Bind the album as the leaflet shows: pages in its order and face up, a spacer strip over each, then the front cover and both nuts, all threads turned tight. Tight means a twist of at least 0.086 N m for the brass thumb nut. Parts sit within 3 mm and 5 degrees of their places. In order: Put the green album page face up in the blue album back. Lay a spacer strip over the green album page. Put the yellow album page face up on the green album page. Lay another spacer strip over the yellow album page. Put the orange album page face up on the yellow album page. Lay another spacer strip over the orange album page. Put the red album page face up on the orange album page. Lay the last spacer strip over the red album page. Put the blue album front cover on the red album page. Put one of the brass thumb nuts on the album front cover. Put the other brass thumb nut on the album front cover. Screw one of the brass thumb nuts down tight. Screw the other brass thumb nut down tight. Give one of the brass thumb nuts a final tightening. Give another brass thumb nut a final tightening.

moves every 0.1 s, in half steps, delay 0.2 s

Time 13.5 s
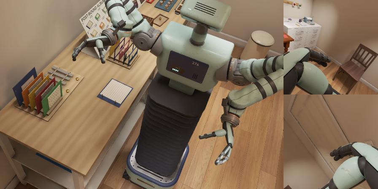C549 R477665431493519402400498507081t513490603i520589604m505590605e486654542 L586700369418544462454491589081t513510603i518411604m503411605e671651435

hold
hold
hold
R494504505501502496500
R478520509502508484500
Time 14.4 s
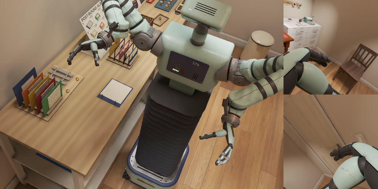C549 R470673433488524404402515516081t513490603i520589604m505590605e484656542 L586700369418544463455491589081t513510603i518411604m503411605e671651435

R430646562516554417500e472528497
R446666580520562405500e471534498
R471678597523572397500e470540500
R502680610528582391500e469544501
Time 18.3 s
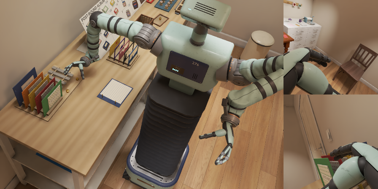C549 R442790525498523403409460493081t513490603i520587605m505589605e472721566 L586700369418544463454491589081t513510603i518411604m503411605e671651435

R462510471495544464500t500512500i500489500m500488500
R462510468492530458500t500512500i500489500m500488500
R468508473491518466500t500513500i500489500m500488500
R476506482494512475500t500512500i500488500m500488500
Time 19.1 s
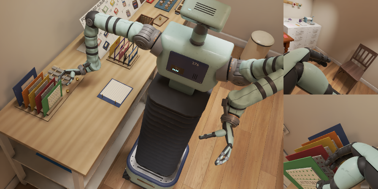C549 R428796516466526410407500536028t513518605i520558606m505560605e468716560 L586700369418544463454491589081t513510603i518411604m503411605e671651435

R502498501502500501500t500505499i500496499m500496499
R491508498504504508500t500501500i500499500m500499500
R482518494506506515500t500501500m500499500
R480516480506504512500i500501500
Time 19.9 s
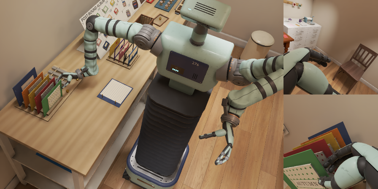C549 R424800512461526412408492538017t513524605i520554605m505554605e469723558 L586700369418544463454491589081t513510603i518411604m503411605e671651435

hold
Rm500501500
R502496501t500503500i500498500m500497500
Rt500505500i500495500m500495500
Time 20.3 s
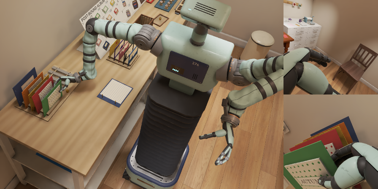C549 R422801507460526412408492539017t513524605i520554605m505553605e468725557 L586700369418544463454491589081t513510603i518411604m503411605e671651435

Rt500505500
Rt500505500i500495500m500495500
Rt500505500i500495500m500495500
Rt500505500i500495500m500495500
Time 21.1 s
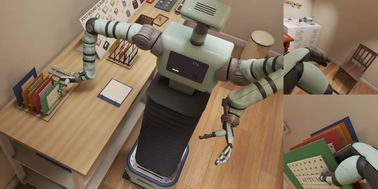C549 R422801507461526412408492539002t513531605i520546606m505545606e468725557 L586700369418544463454491589081t513510603i518411604m503411605e671651435

R502494501
R503478500i499494499
R506460499i498494498m500495498
R506454499t501510497
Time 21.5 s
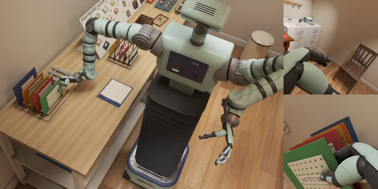C549 R422801507461526412408492539000t513533604i520546605m505545605e468725557 L586700369418544463454491589081t513510603i518411604m503411605e671651435

R504460498
R503476500
hold
hold
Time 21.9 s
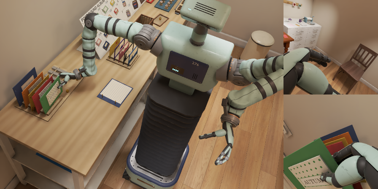C549 R422793507460527412408492539000t513532604i519545605m505545605e467717557 L586700369418544463454491589081t513510603i518411604m503411605e671651435

R503496500
hold
R506492502
R528480503
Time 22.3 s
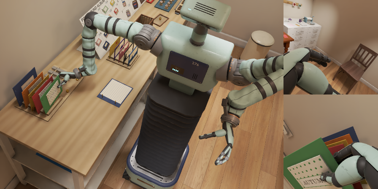C549 R422792507461526412408492539000t513532604i519546605m505545605e467716557 L586700369418544463454491589081t513510603i518411604m503411605e671651435

R554466509498500496500
R575462517493498482500
R592468528488496466500
R600478537483496449500
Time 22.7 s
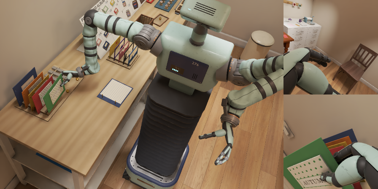C549 R430788508461527412408496539000t513532604i519546605m505545605e467708558 L586700369418544463454491589081t513510603i518411604m503411605e671651435

R604486542482496438500
R607496542483498434500
R607504542485502431500
R604510542486504429500
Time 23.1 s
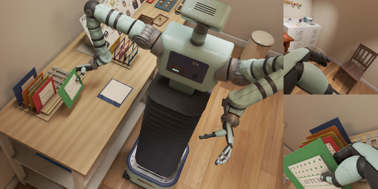C549 R450784515472529408412530536000t513532604i519546605m505545605e467697557 L586700369418544463454491589081t513510603i518411604m503411605e671651435

R602514541488506430500
R602518541487508435500
R600522544487512437500
R597524544488514443500
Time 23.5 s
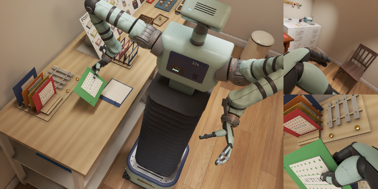C549 R473787523484529406441574533000t513532604i519546605m505545605e468691556 L586700369418544463454491589081t513510603i518411604m503411605e671651435

R593526543488516450500
R587530541487520455500
R582530540489520459500
R570524534491516466500
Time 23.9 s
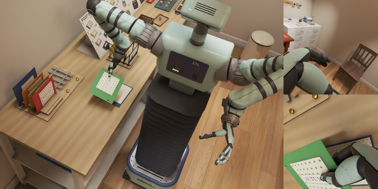C549 R496793534483525405485595527000t513532605i519545605m505545605e471701565 L586700369418544463455491589081t513510603i518411604m503411605e671651435

R552516525492512474500
R527508513495506486500
R509500504
R503498500501500498500
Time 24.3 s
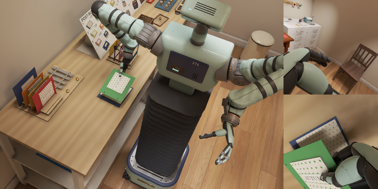C549 R509798540478522405509597521000t513532605i519545605m505545605e475708571 L586700369418544463455491589081t513510603i518411604m503411605e671651435

hold
R498498499t500510497i500496499m500496499
R484504501500498503500t500509497i500497499m500497499
R473512502501498506500
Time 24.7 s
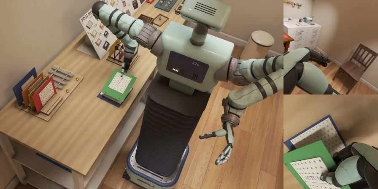C549 R510799540477522405511597520000t513532605i519545605m505545605e475709571 L586700369418544463454491589081t513510603i518411604m503411605e671651435

R475516503501498506500t500508497
R483516502e496514495
R493508500t500507498
R498500499
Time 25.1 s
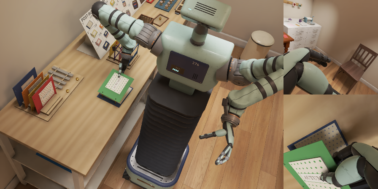C549 R505801541478522405508597521001t513532605i520546606m506545606e475709570 L586700369418544463455491589081t513510603i518411604m503411605e671651435

hold
Ri500498499
R501498498
R500506500494500498500
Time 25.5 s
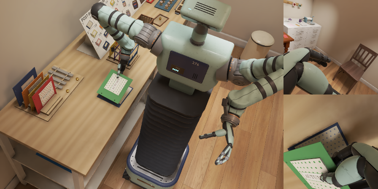C549 R504803541478522405508597521001t512532605i520545605m506545606e474710570 L586700369418544463454491589081t513510603i518411604m503411605e671651434

R502512501490498497500
R502508501491498498500
hold
R502500501
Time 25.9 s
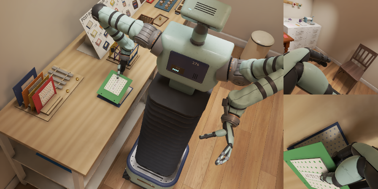C549 R504804541479519404509598517001t513532605i521546605m506545606e475712570 L586700369418544463455491589081t513510603i518411604m503411605e671651435

R503502500
R501502498504500498500
R500500500507500498500
R502498501504500498500
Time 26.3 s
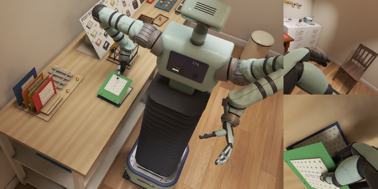C549 R504806541480517404509598516001t513532605i521546605m506545606e475713571 L586700369418544463454491589081t513510603i518411604m503411605e671651435

R503498502
R505498504
R504498505
R504498505t501507497
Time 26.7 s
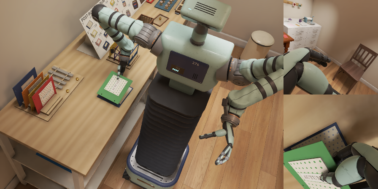C549 R504806541480520404511598518001t513532605i521546605m506545606e475713570 L586700369418544463454491589081t513510603i518411604m503411605e671651435

hold
R502500501503500500500
R501504498504500498500
R500506497504500498500
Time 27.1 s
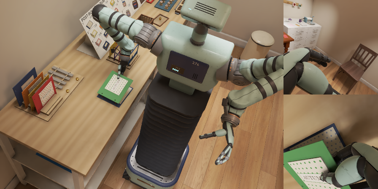C549 R505806542480520404511598518001t513532604i521546605m506545606e475713571 L586700369418544463454491589081t513510603i518411604m503411605e671651435

R500504497504500498500
hold
hold
R503482500
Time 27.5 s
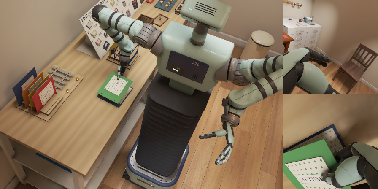C549 R505808542480523405512597521001t513532604i521546605m506545606e475714570 L586700369418544463454491589081t513510603i518411604m503411605e671651435

R504464498
R514462495497500500500
R526468492493500502500
R532476492492498504500
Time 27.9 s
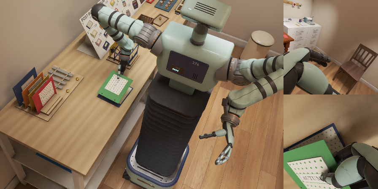C549 R505803542480524405512597521001t513532604i521546605m506545606e474710570 L586700369418544462454491589081t513510603i518411604m503411605e671651435

R529484492492498504500
R518490493
R507496498497500500500t502507498m499496498
hold
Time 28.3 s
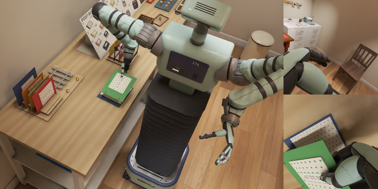C549 R511799540480519404510598517001t513532604i521546605m506545606e475711571 L586700369418544463454491589081t513510603i518411604m503411605e671651435

hold
hold
hold
hold
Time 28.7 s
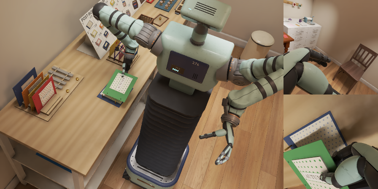C549 R511799540480518404510598516001t514532604i521546605m505544605e476712572 L586700369418544463454491589081t513510603i518411604m503411605e671651435

hold
hold
R483504502500500507500
R466510504500500513500
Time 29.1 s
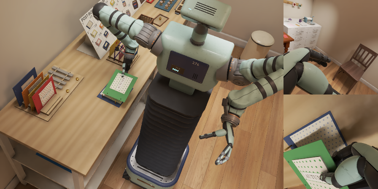C549 R511799540480517404510598516001t514532604i521546605m505544605e476711572 L586700369418544463454491589081t513510603i518411604m503411605e671651435

R466514504501500511500t500507498i499497499m500498499
R475514503501500508500
R489508501
R498500499502500501500
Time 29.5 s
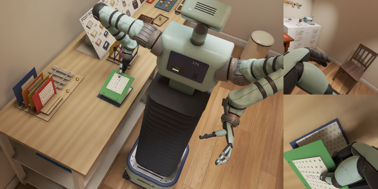C549 R506802541479516404503599516001t514531604i521546605m505544605e475712571 L586700369418544463455491589081t513510603i518411604m503411605e671651435

hold
hold
R502504501497502500500
R502510501494502498500
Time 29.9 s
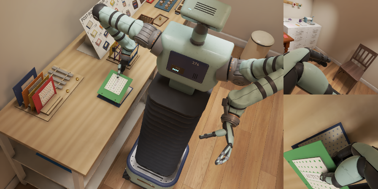C549 R504803541479517404502599517001t513532604i520546605m505545605e475713571 L586700369418544463454491589081t513510603i518411604m503411605e671651435

R502510501
R502506501
R501502498504500498500
R501500498507500498500
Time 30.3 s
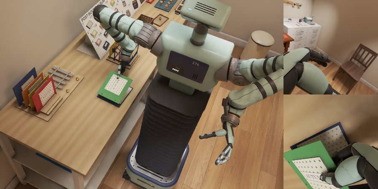C549 R504805541478514403503599514001t513532604i520546605m505545605e476715572 L586700369418544463455491589081t513510603i518411604m503411605e671651435

R503498502504500498500
hold
R502498504
R504498505
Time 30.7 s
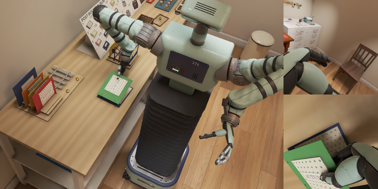C549 R504806541479517404504598517001t513532604i520546605m505545605e476715572 L586700369418544463454491589081t513510603i518411604m503411605e671651435

R504498505
R505498504
R503500500503500500500
R501504498504500498500
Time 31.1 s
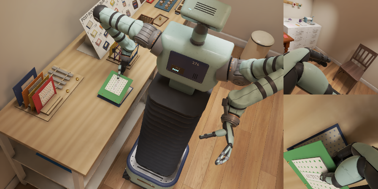C549 R505806542479517404504598517001t513532604i520546605m505545605e476715572 L586700369418544463454491589081t513510603i518411604m503411605e671651435

R500506497504500498500
R500504497504500498500
hold
R501498498
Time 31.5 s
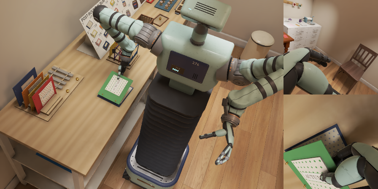C549 R505807542479520404505598519001t513532604i520546605m505545605e476715572 L586700369418544463454491589081t513510603i518411604m503411605e671651435

hold
hold
R501510498509500494500
R500522500517500491500
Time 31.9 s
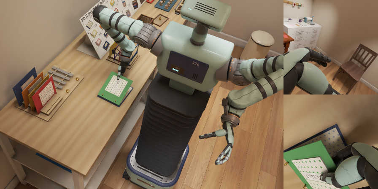C549 R505808542479521405506598520001t513532604i520546605m505545605e476715572 L586700369418544463454491589081t513510603i518411604m503411605e671651435

R500524503520500490500
R504524505523500490500
R506524505521500489500
R505520504517500491500t500505499i499498500
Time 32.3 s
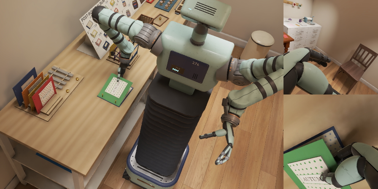C549 R505813542480532407511595530001t513532604i520546605m505545605e475715570 L586700369418544463454491589081t513510603i518411604m503411605e671651435

R503510502511500496500t500501500i500499500m500499500
Rt500499500i500501500m500500499
Rt500498500m500501499
Rt500498499i500502499m500501499
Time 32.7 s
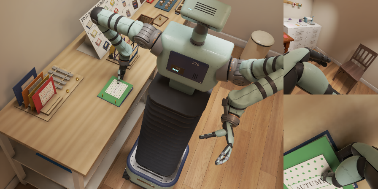C549 R506818543483544412517589542002t513532605i520546606m506546606e473716568 L586700369418544463454491589081t513510603i518411604m503411605e671651435

Rt500497500i500503500m500502500
Rt501496500i500504500m500504500
Ri500504500m500503500
hold
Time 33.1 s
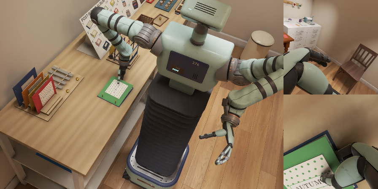C549 R506818543483545412517589542006t513530604i520548605m506548605e473716568 L586700369418544463454491589081t513510603i518411604m503411605e671651435

R500498500i500501500m500502500
hold
hold
R508498516513500493500m500502500
R515496529528500486500
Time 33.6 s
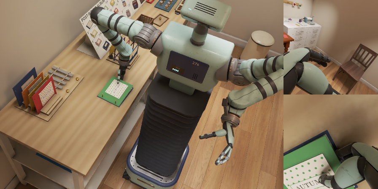C549 R506818543483545412517589542012t513527604i520552605m506550605e473715568 L586700369418544463454491589081t513510603i518411604m503411605e671651435

R517494531535500484500m500502500
R515488529533500483500
R511464519521500489500m500499500
R501442506508496496500t500497500i500503500m500503500
